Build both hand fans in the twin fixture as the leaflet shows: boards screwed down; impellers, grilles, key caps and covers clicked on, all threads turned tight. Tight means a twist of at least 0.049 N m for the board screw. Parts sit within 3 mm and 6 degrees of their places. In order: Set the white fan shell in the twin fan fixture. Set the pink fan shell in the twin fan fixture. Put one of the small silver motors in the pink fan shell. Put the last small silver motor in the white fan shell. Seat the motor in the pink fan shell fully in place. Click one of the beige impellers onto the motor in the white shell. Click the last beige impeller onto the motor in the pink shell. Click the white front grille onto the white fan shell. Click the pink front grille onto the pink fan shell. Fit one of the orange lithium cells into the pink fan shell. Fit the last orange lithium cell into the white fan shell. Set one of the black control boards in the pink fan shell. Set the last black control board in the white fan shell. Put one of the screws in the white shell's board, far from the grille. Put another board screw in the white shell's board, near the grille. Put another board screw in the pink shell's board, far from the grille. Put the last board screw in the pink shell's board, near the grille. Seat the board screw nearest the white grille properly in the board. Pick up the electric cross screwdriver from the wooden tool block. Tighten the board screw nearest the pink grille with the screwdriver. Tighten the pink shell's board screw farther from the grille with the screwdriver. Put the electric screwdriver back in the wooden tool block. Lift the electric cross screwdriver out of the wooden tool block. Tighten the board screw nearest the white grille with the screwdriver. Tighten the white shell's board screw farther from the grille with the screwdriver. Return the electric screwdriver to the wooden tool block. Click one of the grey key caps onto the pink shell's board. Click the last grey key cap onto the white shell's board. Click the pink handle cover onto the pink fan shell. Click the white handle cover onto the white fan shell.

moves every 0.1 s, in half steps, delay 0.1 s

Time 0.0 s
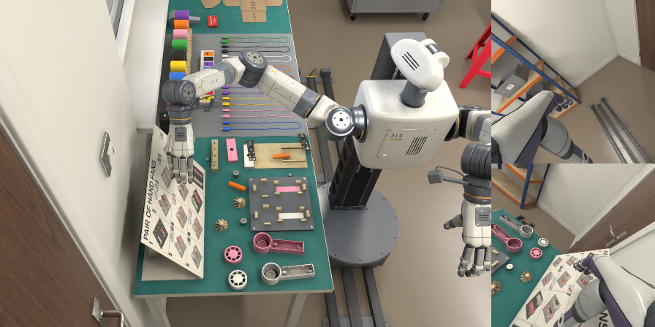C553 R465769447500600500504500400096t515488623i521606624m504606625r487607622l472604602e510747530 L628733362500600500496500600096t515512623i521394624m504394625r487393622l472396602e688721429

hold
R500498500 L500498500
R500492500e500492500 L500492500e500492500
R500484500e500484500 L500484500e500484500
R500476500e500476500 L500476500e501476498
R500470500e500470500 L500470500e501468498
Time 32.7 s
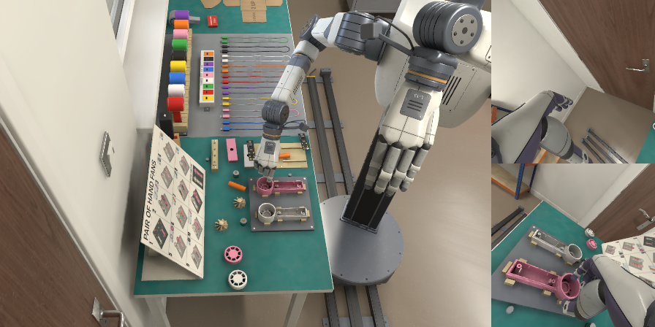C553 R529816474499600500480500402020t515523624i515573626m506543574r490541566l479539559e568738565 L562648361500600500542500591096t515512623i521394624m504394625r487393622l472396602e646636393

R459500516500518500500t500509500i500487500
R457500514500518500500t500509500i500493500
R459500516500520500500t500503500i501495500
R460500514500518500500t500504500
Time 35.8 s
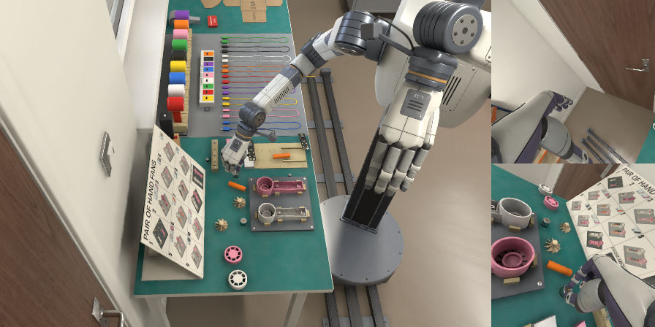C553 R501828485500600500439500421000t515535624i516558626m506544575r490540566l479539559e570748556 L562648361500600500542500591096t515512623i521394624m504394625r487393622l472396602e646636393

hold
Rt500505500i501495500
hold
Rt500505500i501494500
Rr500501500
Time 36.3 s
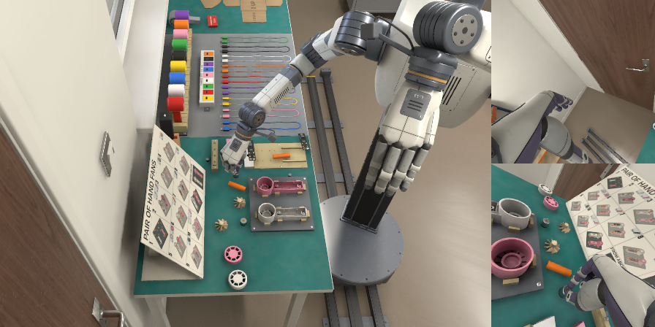C553 R500828485500600500439500421000t515538625i516555626m506544575r490540566l479539559e570748556 L562648361500600500542500591096t515512623i521394624m504394625r487393622l472396602e646636393

Rt501504498i501495498m500500498r500501498l500500499
Rm500500497r500500497l500500498
Rt501507498i501493498m500500497r500500497l500500497
Rm500500497r500500497
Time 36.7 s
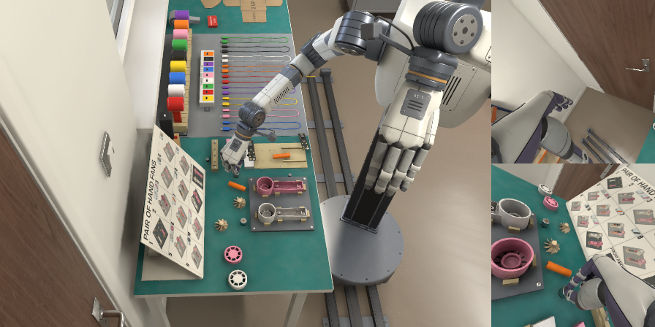C553 R500828485500600500439500421000t515539624i517553626m506544573r490540565l479539558e570748556 L562648361500600500542500591096t515512623i521394624m504394625r487393622l472396602e646636393

Rt500507499m500500497l500501498
Rm500500497r500501498
hold
hold
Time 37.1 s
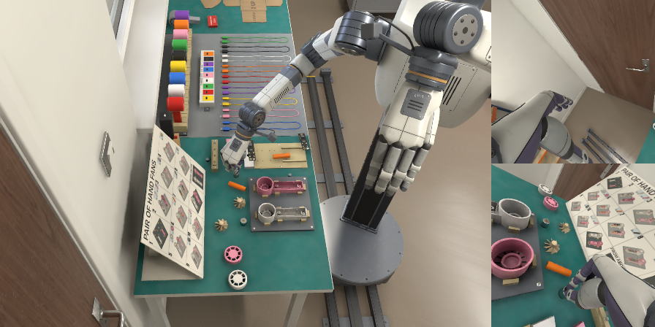C553 R500827485500600500439500421000t515539625i517552626m506544569r490540562l478540556e570748556 L562648361500600500542500591096t515512623i521394624m504394625r487393622l472396602e646636393

R500484500
R504464498
R517444488t501505499i500497499
R536436475t501504499i500498499m500500502r500500501l501499501
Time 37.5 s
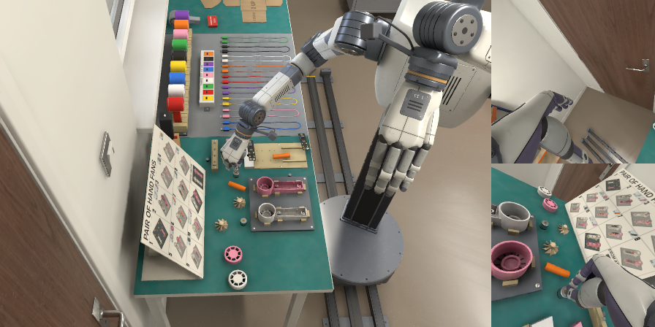C553 R501824484500600500439500421000t514542624i517550625m506544569r490541561l478540555e570747557 L561648361500600500542500591096t515512623i521394624m504394625r487393622l472396602e646636393

R558438460r500500502
R576450448t501504499i500498500m500500503l500499502
R588472440t502503499i500501500m500500503r500500502l500500502
R585490440t502504499i500499500r500499502l500500502e549518478
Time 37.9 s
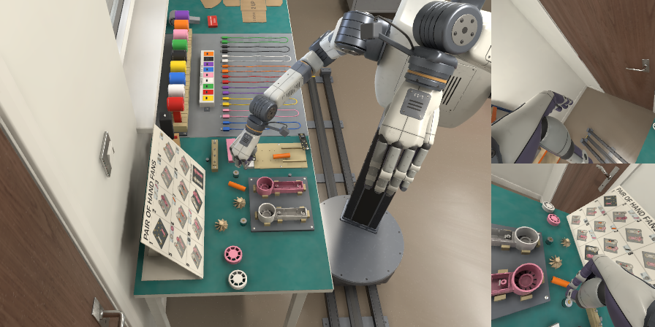C553 R511812478500600500439500421000t513540625i517550625m506544571r490541563l479539557e579748557 L562648362500600500542500591096t515512623i521394624m504394625r487393622l472396602e646636393

R564506454t502508498i501494498m500499500r500500501l501500500e519506492
R541514472t502507498m500500498r500500498l500500498e496496505
R517514488m500500497e492496504
R505506497r500500497
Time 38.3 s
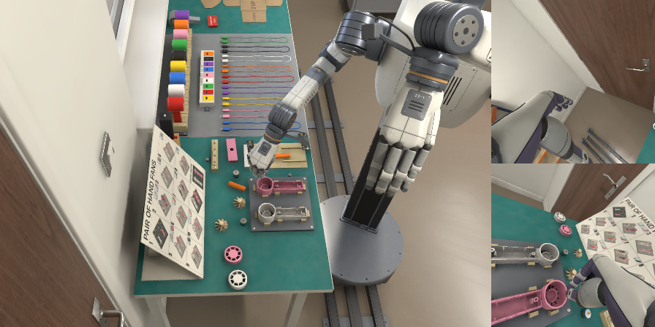C553 R525812468500600500439500421000t514541625i517552626m506543572r490541564l479539557e585750554 L562648361500600500542500591096t515512623i521394624m504394625r487393622l472396602e646636393

Ri501495498m500500498l500501499
Rt502506498
Rr499501499
R492502506t502504498i501496499r499501500
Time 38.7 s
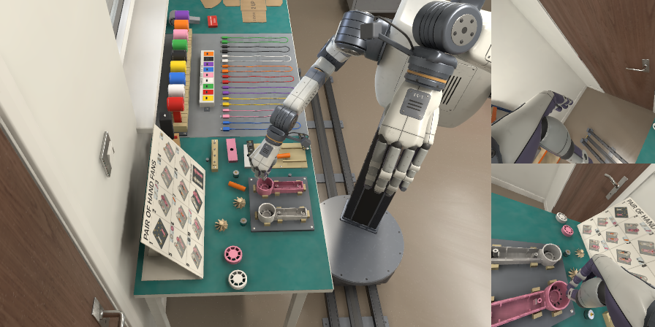C553 R525813468500600500439500421000t514542625i517552626m506544569r490541561l478540556e585750554 L562648361500600500542500591096t515512623i521394624m504394625r487393622l472396602e646636393

R476504517t501499499i500501500m500500502r500500502l500500501
R453506532t501494499i499505500m500500505r500499505l501498503
R432508545t501493500i499507500m500500505
R417510554l501499503
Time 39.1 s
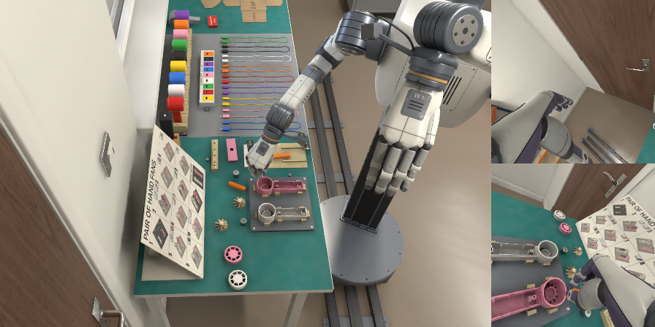C553 R521814471500600500439500421000t514540624i517553626m506543571r490541563l478540557e581748556 L562648361500600500542500591096t515512623i521394624m504394625r487393622l472396602e646636393

R411510559i500503500
R421508552t500500501r500500501
R442506540
R467504522t500501500
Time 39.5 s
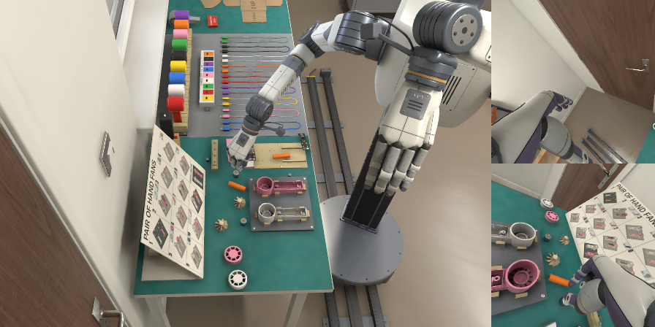C553 R504815481500600500439500421002t515534624i516559626m506544574r490540566l479539559e566740562 L561648361500600500542500591096t515512623i521394624m504394625r487393622l472396602e646636393

R487502510
hold
hold
hold
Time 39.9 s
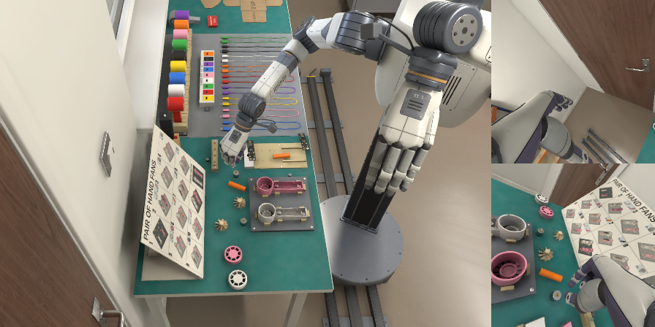C553 R500816484500600500439500421001t515535624i516559626m506544574r490540566l479539560e562738563 L562648361500600500542500591096t515512623i521394624m504394625r487393622l472396602e646636393

R502516501
R502532501499500502500i499499500
R502544501
R502546501i500499500
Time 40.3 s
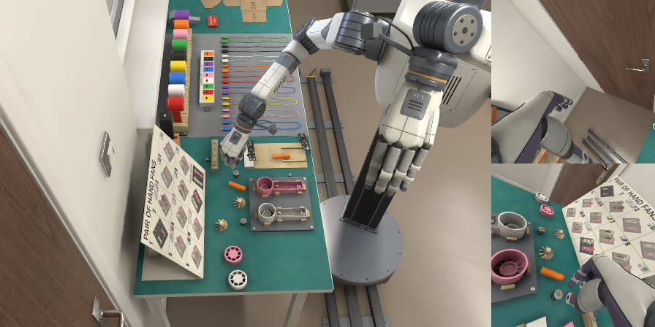C553 R500819485500600500439500421001t515535624i516559626m506544574r490540566l479539560e563739562 L562648361500600500542500591096t515512623i521394624m504394625r487393622l472396602e646636393

R500540500
R502530501
R501514498
hold
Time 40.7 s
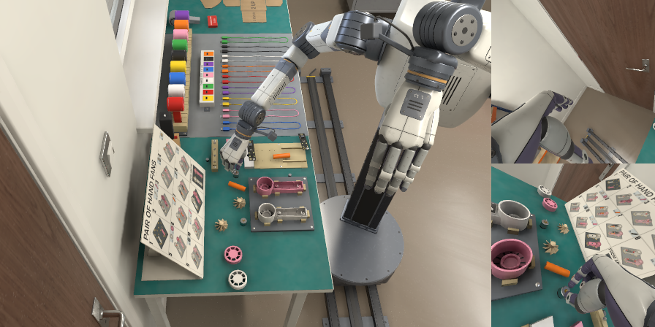C553 R500827485499600500439499421000t515535624i516558626m506544574r490540566l479539560e562742560 L562648361500600500542500591096t515512623i521394624m504394625r487393622l472396602e646636393

R500500500
hold
hold
Rt500504500i500495500
hold
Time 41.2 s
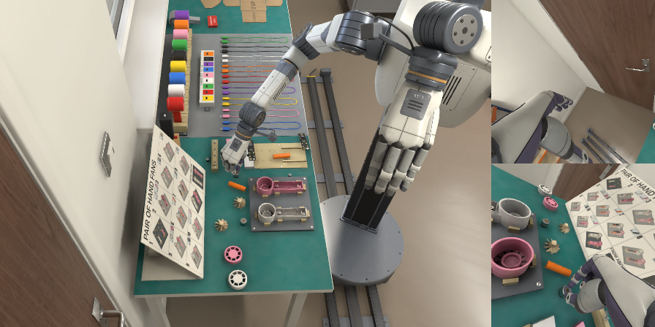C553 R500828485499600500439499421000t515536624i516558626m506544574r490540566l479539560e562742560 L562648361500600500542500591096t515512623i521394624m504394625r487393622l472396602e646636393

Rt500504500i500494500
Rt500504500i501496499
Rt501503499i501496499r500500499
Rt501504498i501495498m500500498r500500497l500501498
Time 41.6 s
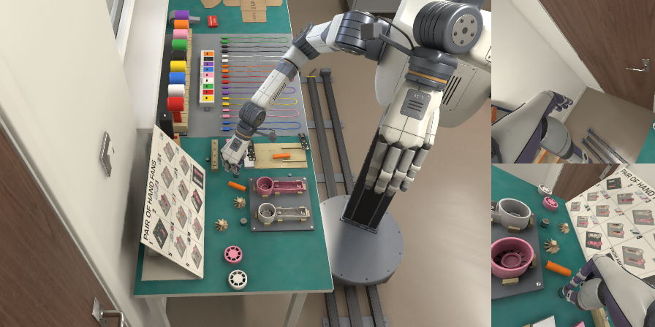C553 R500827485499600500439499421000t515539625i516553626m506544574r490540566l479539560e562742560 L562648361500600500542500591096t515512623i521394624m504394625r487393622l472396602e646636393

Rt501506498i501494498m500500497l500500497
Rm500500497r500500497
Rt500505499m500500497r500501497l500500498
R500498500
R500492500
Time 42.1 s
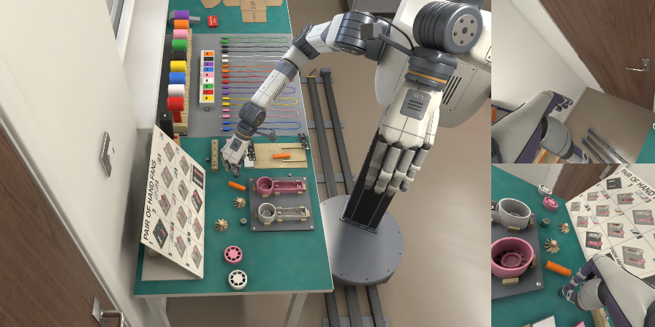C553 R500827485499600500439499421000t515539624i517553626m506544571r490540562l479539557e562742560 L562648361500600500542500591096t515512623i521394624m504394625r487393622l472396602e646636393

R500486500
R500484500
R500484500m500500499r500500499l500501499
hold
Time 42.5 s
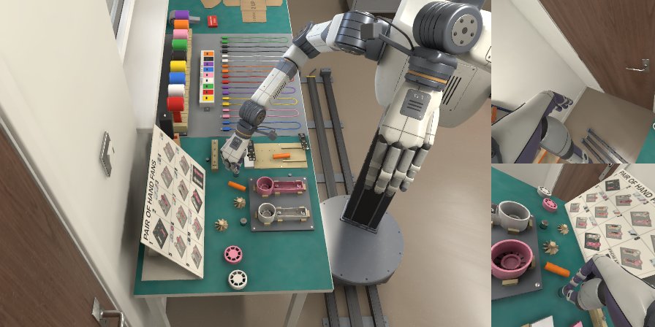C553 R500825485499600500439500421000t515539624i517553626m506544570r490541561l478539556e563741560 L562648361500600500542500591096t515512623i521394624m504394625r487393622l472396602e646636393

hold
R500500500
hold
hold
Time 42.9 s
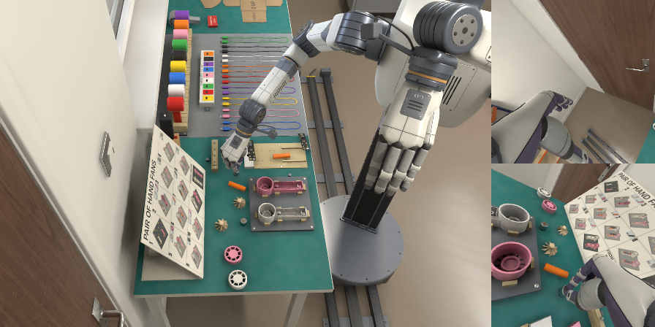C553 R500824485499600500439499421000t515539624i517553626m506544569r490541560l478540555e563741561 L562648361500600500542500591096t515512623i521394624m504394625r487393622l472396602e646636393

R501482498
R505466497
R521450486
R540446473
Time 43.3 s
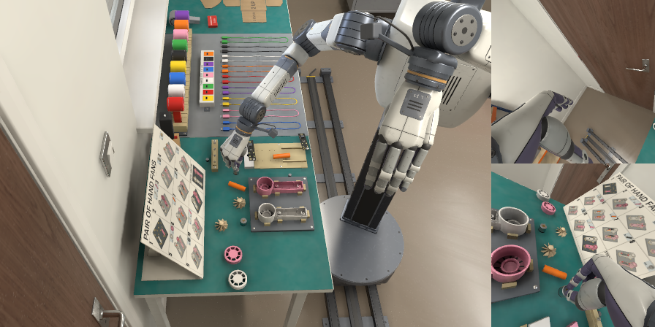C553 R501821484499600500439499421000t515539624i517553626m506544569r490541560l478540555e563740562 L561648361500600500542500591096t515512623i521394624m504394625r487393622l472396602e646636393

R561452457t501506499
R579468448
R586484441
R581494442
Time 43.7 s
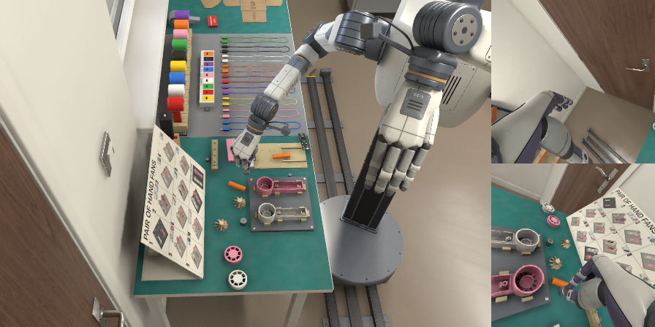C553 R512812477499600500439499421000t515539625i517553626m506544569r490541560l478540555e573743561 L562648362500600500542500591096t515512623i521394624m504394625r487393622l472396602e646636393

R561506457
R537514473
R517514488
hold
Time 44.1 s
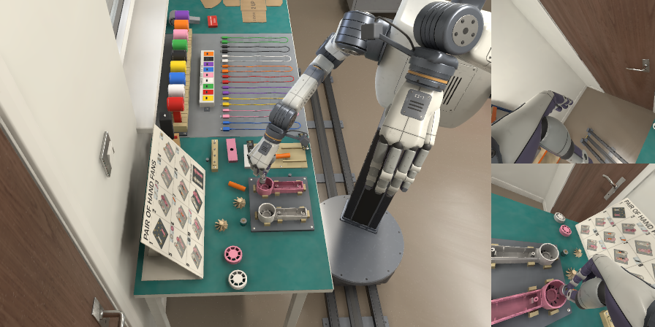C553 R525812468499600500439499421000t515539625i517553626m506544569r490541560l478540555e584749555 L562648361500600500542500591096t515512623i521394624m504394625r487393622l472396602e646636393

hold
hold
hold
R500502500503500500500
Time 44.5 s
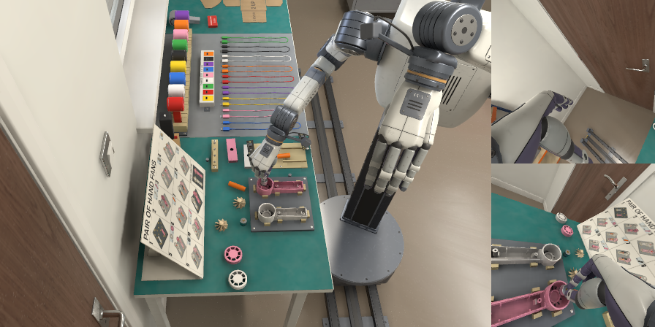C553 R525813468499600500439499421000t515539625i517553626m506544569r490541560l478540555e584750555 L561648362500600500542500591096t515512623i521394624m504394625r487393622l472396602e646636393

R500506500507500501500
R501510498510500500500
R501514498510500500500
R501514498510500500500
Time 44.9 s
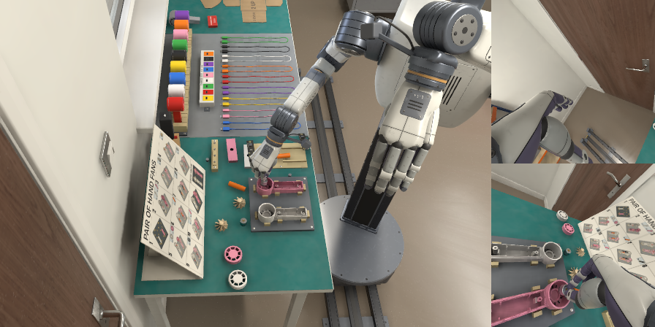C553 R525814468499600504439502421000t515539625i517553626m506544569r490541560l478540555e584751553 L562648361500600500542500591096t515512623i521394624m504394625r487393622l472396602e646636393

R500512497510500500500
R501512498511500499500
R501512498511500499500e488510490
R501512498510500500500e485506493
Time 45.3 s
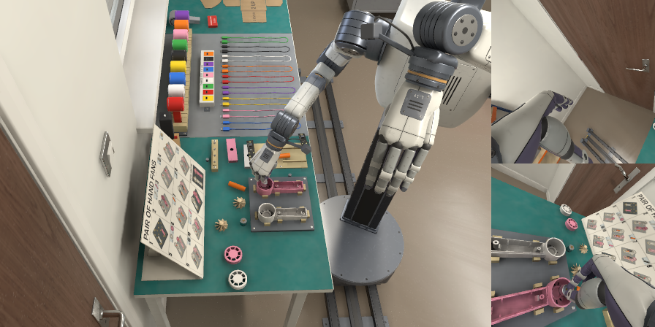C553 R525817468499599511439508421000t515539625i517553626m506544569r490541560l478540555e584753550 L562648361500600500542500591096t515512623i521394624m504394625r487393622l472396602e646636393

R500512497e484504497
R501512498503500500500e488502498
R500512500503500500500e490500500
R500510500
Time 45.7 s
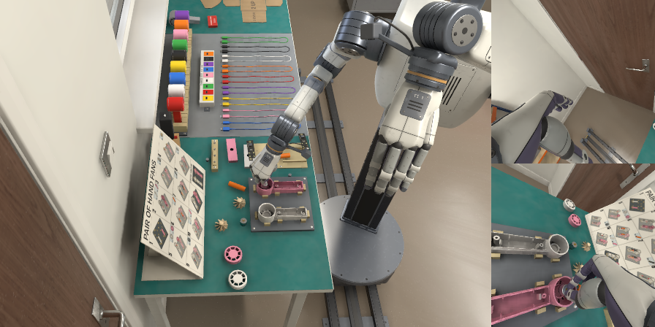C553 R526819468499599515439512422000t515539625i517553626m506544569r490541560l478540555e581754550 L562648361500600500542500591096t515512623i521394624m504394625r487393622l472396602e646636393

R498512499
R500512500
R500512500
R502516501t502506497i500497499
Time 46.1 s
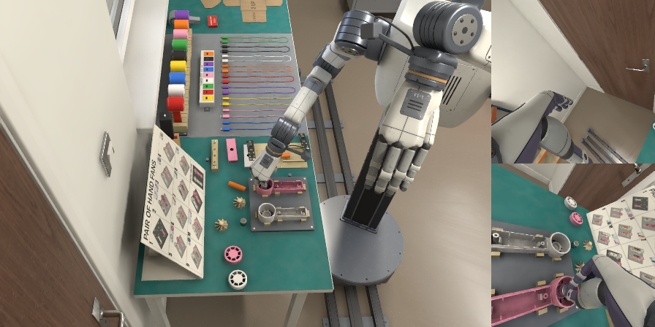C553 R525821467499599516439512422000t515539625i517552625m506544569r490541560l478540555e580755549 L562648361500600500542500591096t515512623i521394624m504394625r487393622l472396602e646636393

R500500500
hold
hold
Rt499502500i500497499
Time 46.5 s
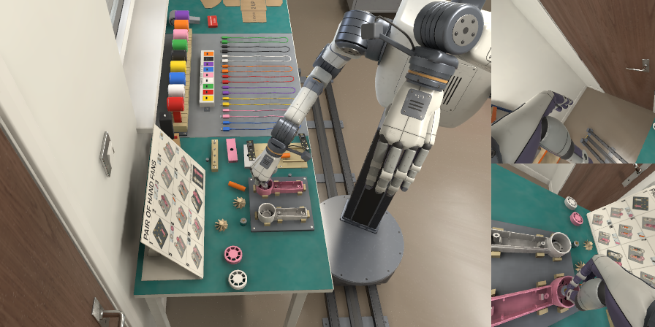C553 R525821467499599516439512422000t516542623i517550625m506544569r490541560l478540555e580755549 L562648361500600500542500591096t515512623i521394624m504394625r487393622l472396602e646636393

hold
hold
R500486503t500501499l501500500
R500472503496500499500t500499500i500501500m500500502r500500502l501500501
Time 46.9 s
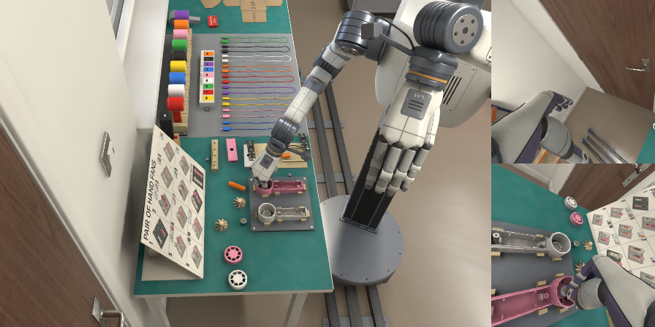C553 R526821467499599516439512422000t515542624i517551625m506544569r490541560l478540555e580755549 L562648361500600500542500591096t515512623i521394624m504394625r487393622l472396602e646636393

R499462502487500500500t500496500i499505500m500500504r500498503l500500502
R500460503480500499500t500495500i499507500m500500505r500498504
R502466504477500499500m500500504r500499503l500500502
R499472504480500499500t500498501
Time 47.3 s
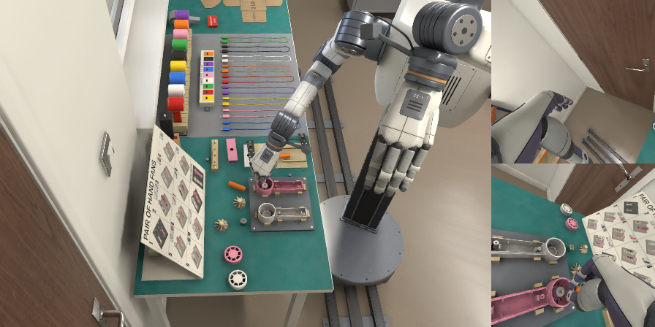C553 R526815468500600509439507421000t515538624i516555625m506543572r490539563l478540557e581751553 L561648361500600500542500591096t515512623i521394624m504394625r487393622l472396602e646636393

R499486502r500501501l500500502
Rr500501501
Rl500499501
hold
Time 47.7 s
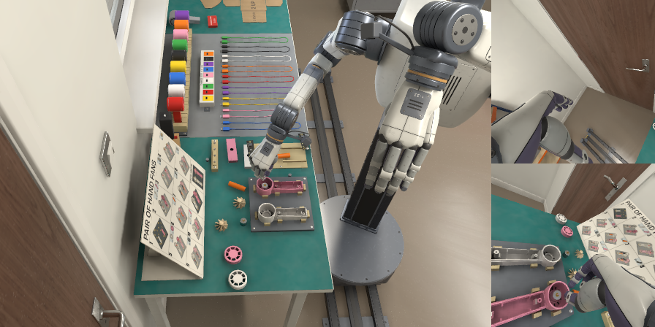C553 R526811468500600500439500421000t515536625i516558625m506544574r490540565l478540559e581748557 L562648362500600500542500591096t515512623i521394624m504394625r487393622l472396602e646636393

hold
R493502487l501500501
R483504468l501500501
R469508443
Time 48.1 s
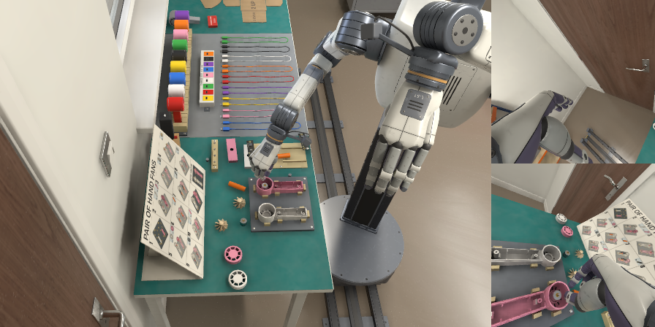C553 R525812467500600500439500421000t515536625i516558625m506544574r490540566l478539559e581748556 L562648361500600500542500591096t515512623i521394624m504394625r487393622l472396602e646636393

R459510427
R451514414
R450512410
R451512411
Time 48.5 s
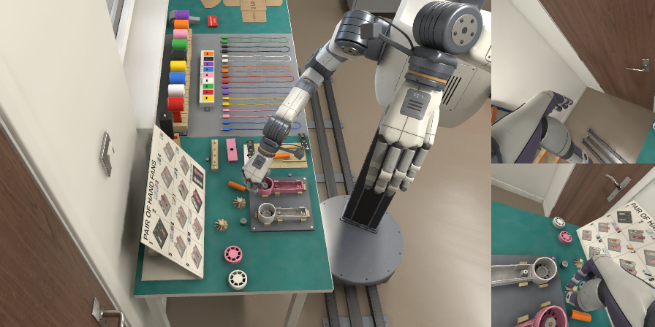C553 R518814454500600500439500421000t515536625i516558625m506544574r490540566l479539560e572757545 L562648361500600500542500591096t515512623i521394624m504394625r487393622l472396602e646636393

R455510419
R465510438
R477506458
R489504478
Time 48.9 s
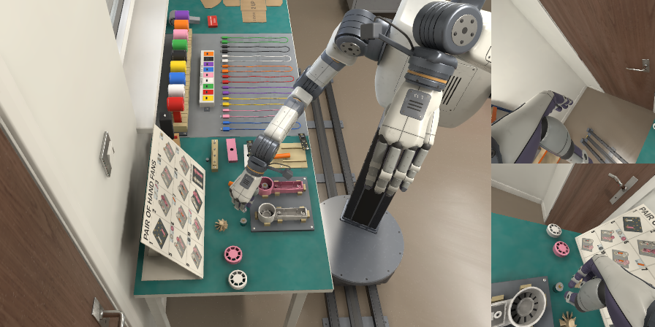C553 R509816438500600501439501421000t515536625i516558625m506544574r490540566l479539560e563764529 L561648361500600500542500591096t515512623i521394624m504394625r487393622l472396602e646636393

hold
hold
hold
hold
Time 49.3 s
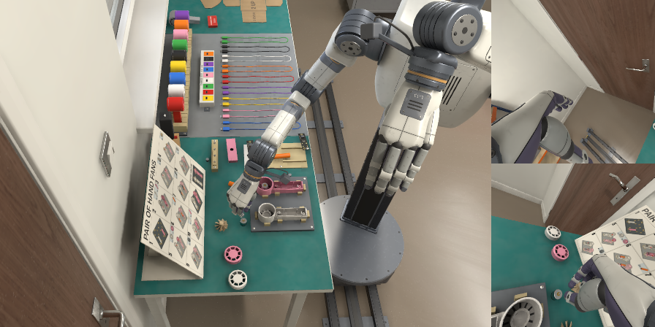C553 R508816435500600500439500421000t515536625i516558625m506544574r490540566l479539560e561764526 L562648362500600500542500591096t515512623i521394624m504394625r487393622l472396602e646636393

R497514500
R497530500
R498544499
R500546500499500502500
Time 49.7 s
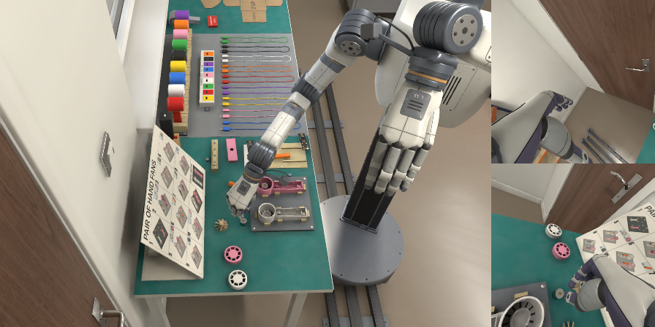C553 R507820435500600500439500421000t515536625i516558625m506544574r490540566l479539560e562765526 L562648361500600500542500591096t515512623i521394624m504394625r487393622l472396602e646636393

R500540500
R502530501
R500516500
hold
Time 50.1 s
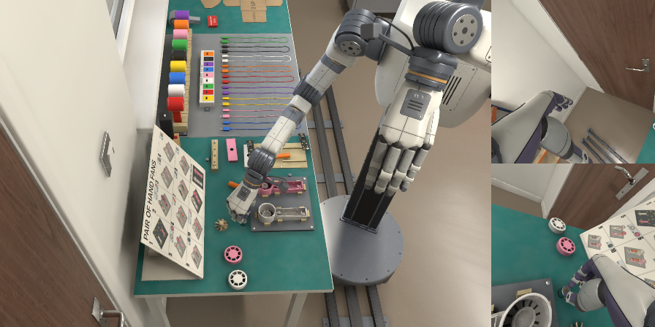C553 R507827435500600500439500421000t515536625i516558625m506544574r490540566l479539560e563765525 L562648361500600500542500591096t515512623i521394624m504394625r487393622l472396602e646636393

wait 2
Rt500506500i500496501
hold
Rt500506500i501494500
Rt500505498i501494498m500500499l500500499
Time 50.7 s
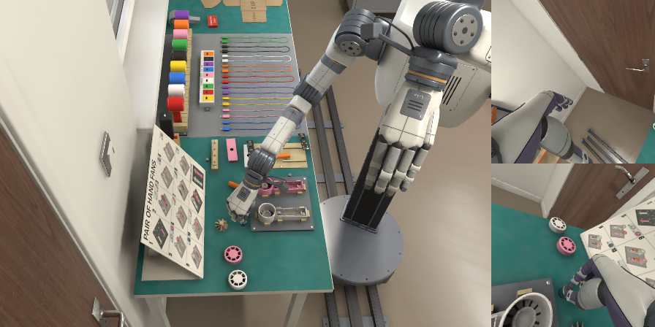C553 R507828435499600500439499421000t515539625i516556627m506544574r490540566l479539560e563766524 L562648361500600500542500591096t515512623i521394624m504394625r487393622l472396602e646636393

Rt500506498i501493498m500500497r500500498l500500498
Rr500500497l500500497
Rt501506498i501495498m500500497
Rm500500497r500500497l500500498
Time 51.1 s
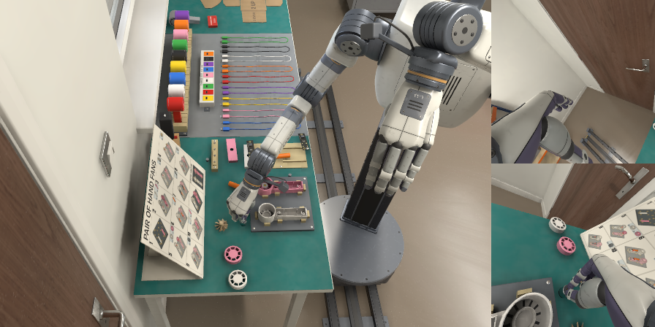C553 R507828435499600500439500421000t514540625i516554626m506544572r490540564l479539558e563766524 L562648361500600500542500591096t515512623i521394624m504394625r487393622l472396602e646636393

Rm500500497r500501498l500501498
hold
hold
R500490500
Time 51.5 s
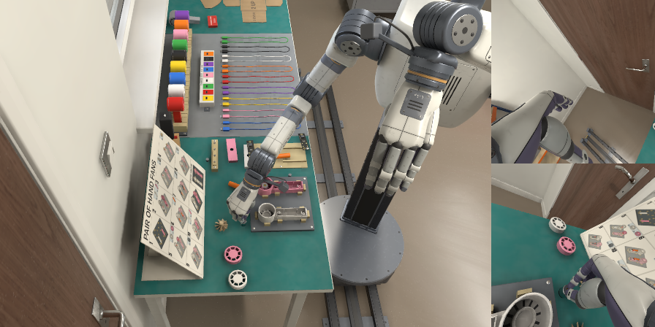C553 R507828435499600500439500421000t515541625i516555626m506544569r490541561l479540555e563766524 L562648361500600500542500591096t515512623i521394624m504394625r487393622l472396602e646636393

R500480500
R500474500
R502474501
R504464501
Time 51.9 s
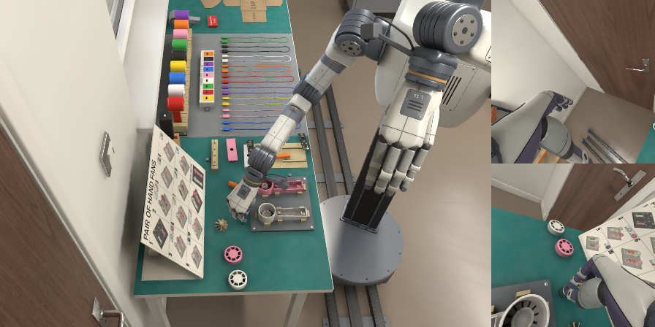C553 R507824435499600500439500421000t515541625i516555626m506544569r490541561l479540555e563765525 L562648361500600500542500591096t515512623i521394624m504394625r487393622l472396602e646636393

R507454504
R517446504
R529448508
R545464514
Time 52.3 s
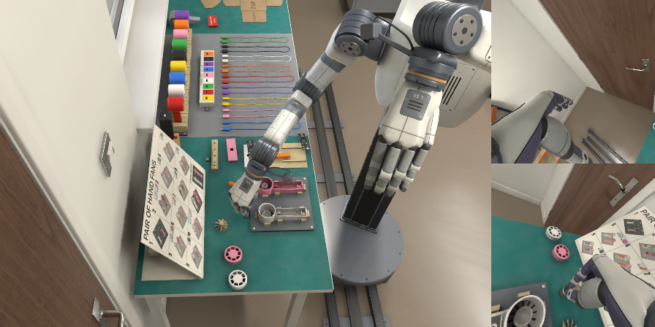C553 R510815436499600500439499421000t515541625i516555626m506544569r490541561l479540555e563764527 L561648361500600500542500591096t515512623i521394624m504394625r487393622l472396602e646636393

R556484517
R564496519
R563500518
R550508515
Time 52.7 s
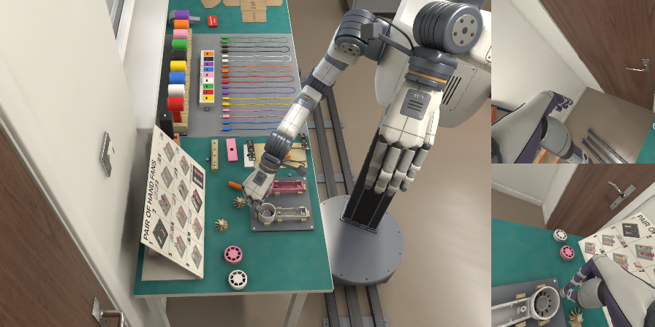C553 R521811439499600500439499421000t515541625i516555626m506544569r490541561l479540555e570764532 L562648361500600500542500591096t515512623i521394624m504394625r487393622l472396602e646636393

R535514511
R516512505
R507506501
R500502500t502506498r500500499
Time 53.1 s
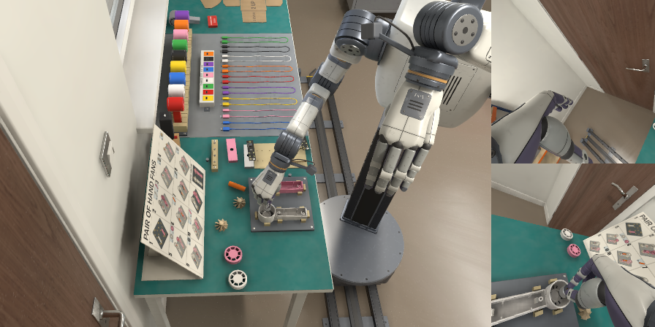C553 R527813441499600500439499421000t515541625i516555626m506544569r490541561l479540555e577763535 L562648361500600500542500591096t515512623i521394624m504394625r487393622l472396602e646636393

hold
hold
R500502500
R500506500
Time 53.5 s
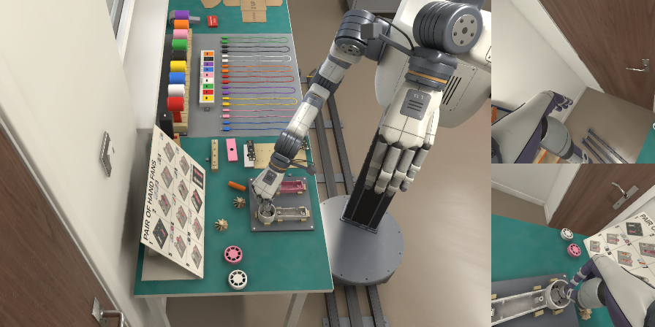C553 R527813441499600500439500421000t516541625i516555626m506544569r490541561l479540555e577763535 L562648361500600500542500591096t515512623i521394624m504394625r487393622l472396602e646636393

R500512500
R498512499500500497500
R498512499
R497512500
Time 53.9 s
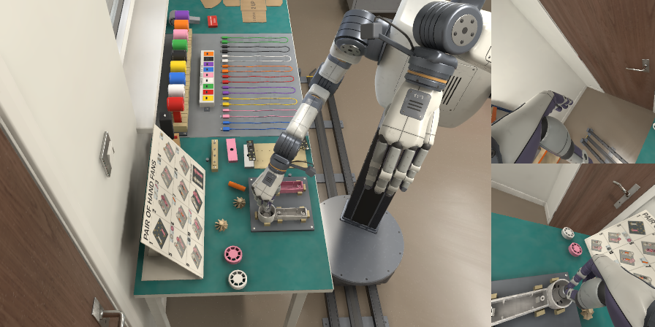C553 R527815441500600500439500421000t516541624i516555626m506544569r490541561l479540555e577763535 L562648361500600500542500591096t515512623i521394624m504394625r487393622l472396602e646636393

R500514500
R500512500498500499500
R500512500
R500512500
